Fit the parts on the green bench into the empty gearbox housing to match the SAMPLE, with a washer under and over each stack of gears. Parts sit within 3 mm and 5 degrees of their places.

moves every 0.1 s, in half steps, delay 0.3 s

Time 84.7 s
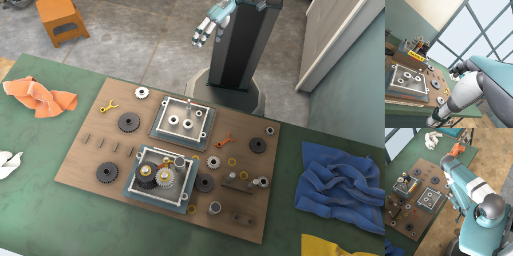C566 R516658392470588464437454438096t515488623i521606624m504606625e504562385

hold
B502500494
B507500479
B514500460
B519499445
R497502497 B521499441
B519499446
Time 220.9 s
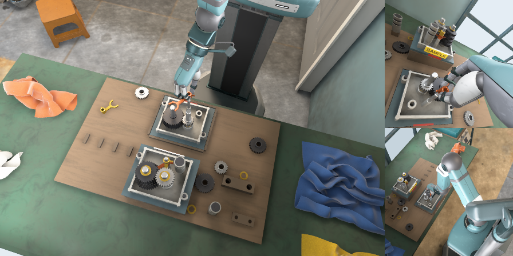C566 R500671349507599491432498427009t515533624i524557626m507558625e524533393

R500518500
R502518500
R500516500
R500516500
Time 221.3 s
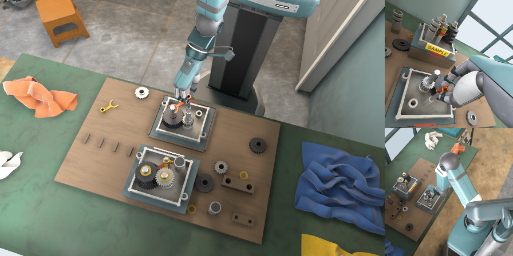C566 R500675349507599491431498427009t515533624i524557626m507558625e522536390

hold
R500504502
hold
hold
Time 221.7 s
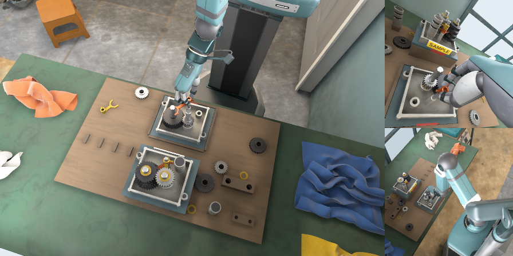C566 R500678349507599491432498427009t515533624i524557626m507557625e520539387

R502512500502496502500
R504526501503492505500
R504532501503492505500
R504530501503492505500
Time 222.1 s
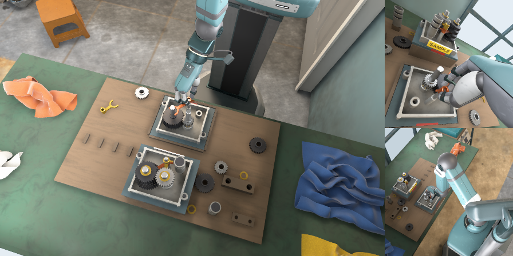C566 R500679349507599491432498427009t516533624i524558626m507557625e520540387

R504524501
R502518500
R502510502499506496500
R502504502496514491500
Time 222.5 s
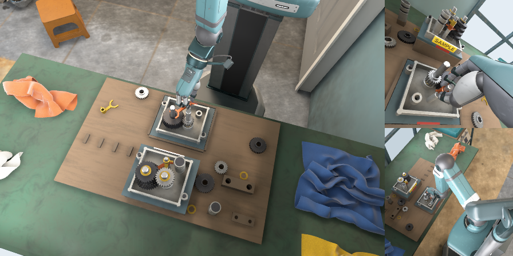C566 R500685349504600493436497423009t516533624i524558626m507557625e518545383

R499502504492518488500
R499502504492518488500
R501502504492518488500
R501502504492518488500
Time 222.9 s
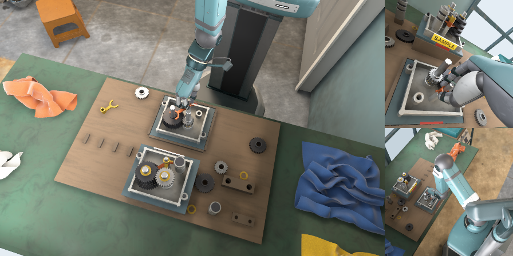C566 R500686349507599491432498427009t516533624i524558626m507558625e517547382

R501504504492518488500
R502504502496514491500
R502506500502498500500
R504508499510480510500t504512496m499493498
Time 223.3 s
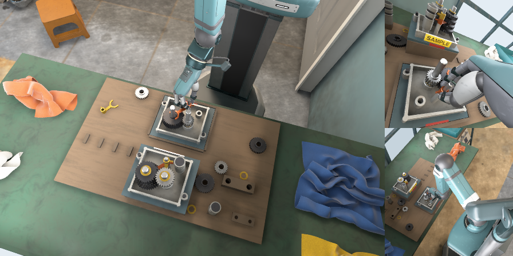C566 R500686349513598484423500436010t515533624i524558626m507558625e516547382

R504508499511476515500
R504508499510480510500
R504508501505488505500
hold
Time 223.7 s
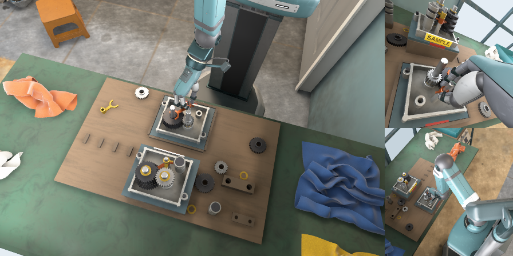C566 R500687349511599487426499433010t515533624i524557626m506558625e516548381

Rt501513496m500496499
hold
Rt501514496i499492497
R504502501t501515495m500495498
R504496501
R504492501t501515495i498491497
R504488501
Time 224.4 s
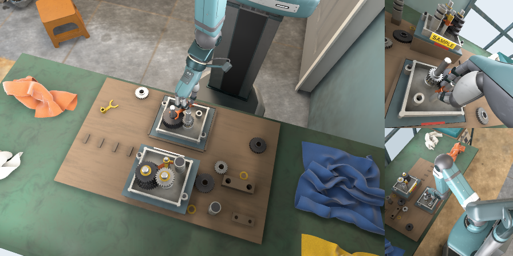C566 R500687349507599489431497428009t516532624i524557626m506557624e516548381

R502484500
R502484500
R502488500500500500500
hold
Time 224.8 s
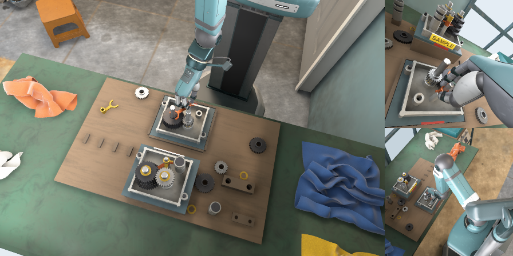C566 R500686349508599490431498428009t516534624i525558626m506558625e517547382

hold
hold
R502504500
R502508500
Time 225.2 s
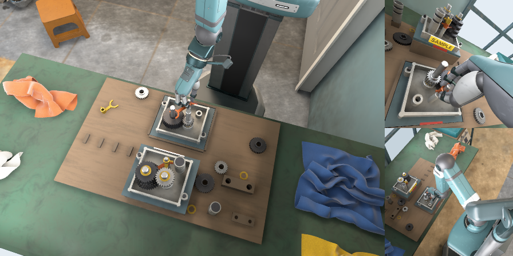C566 R500684349508599490431498428009t516534624i525558626m506558625e517545383

R502512500502498500500
R502512500500500500500
R502510500497506495500
R502504502494514492500
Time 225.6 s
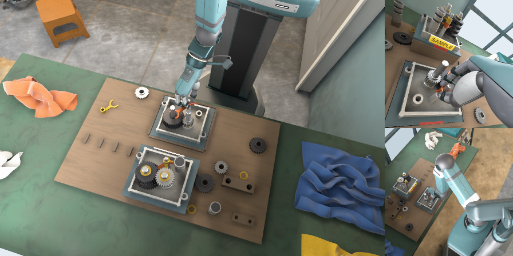C566 R500685349508599490431498428009t516534624i525558626m506558625e517545383

R502502502494516490500
R502502502492518488500
R500502502494518488500
R500502502494514490500
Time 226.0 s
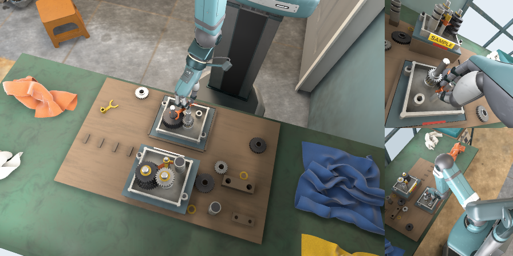C566 R500686349509599489429498430009t516534624i525558626m506558625e516547382

R502504502497508495500
hold
R502506500502496500500
R502508500505492505500
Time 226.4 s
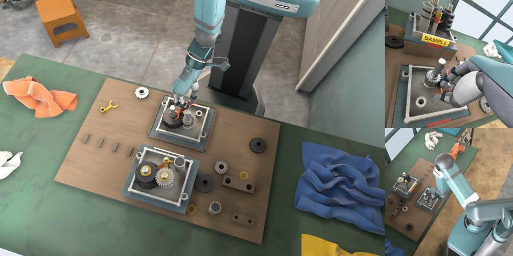C566 R500686349514597483421501439009t515534624i525557626m507558625e515548382

R504510499506486508500
R504510499506486508500t503514496i497490496
R504508501505490505500
hold
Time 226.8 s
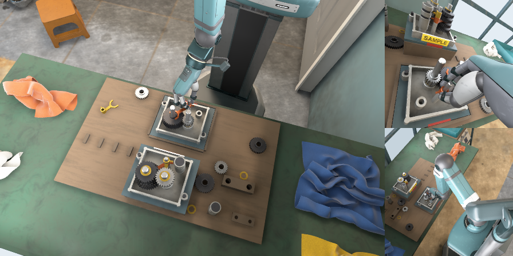C566 R500687349514597482421500439009t515534624i525557626m507558625e515548382

hold
R504502501
R504496501
R504492501
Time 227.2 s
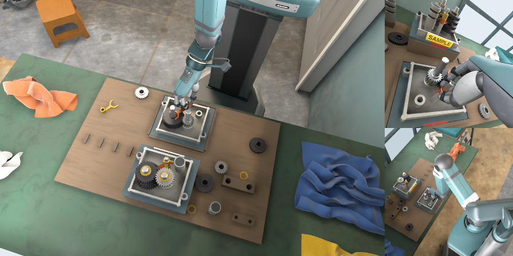C566 R500687349510598486426498433009t516533624i524557626m506558624e515549381

R502488500
R502484500
R502484500
R502488500
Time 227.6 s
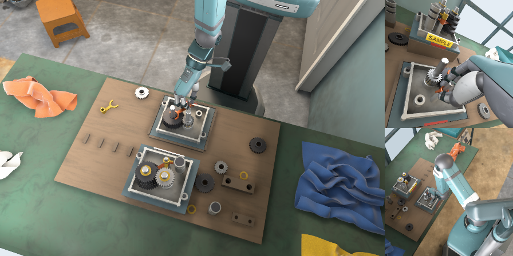C566 R500687349511598486426499433009t516534624i524558626m506558625e516548382

hold
hold
hold
R502504500503492505500
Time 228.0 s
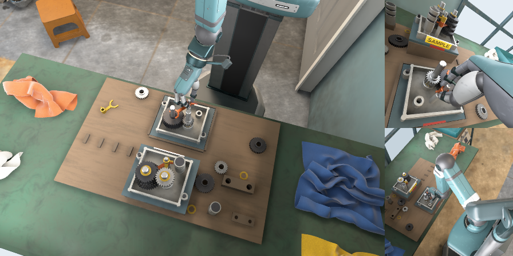C566 R500684349511598486426499433009t516534624i524558626m506558625e517545383

R504508499506484508500
R504512499506488508500
R502512500
R502510500499506496500
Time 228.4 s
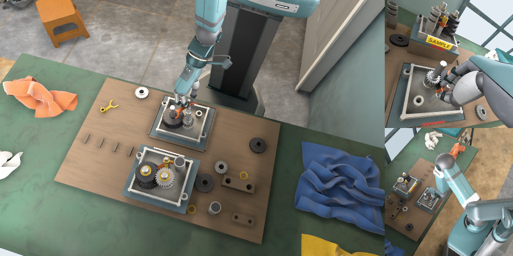C566 R500684349509599488428498430009t516534624i524558626m506558625e517545383

R500504502494514492500
R500502502492518490500
R502502502492518490500
R502502502494516490500
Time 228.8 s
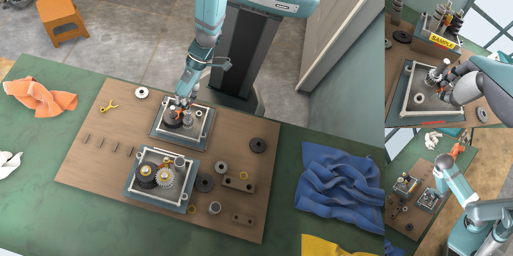C566 R500686349509599489429499430009t516534624i524558626m506558625e516547382

R502502502494514490500
R502502502497510493500
Ri498489496m500494499
R502506500502496502500
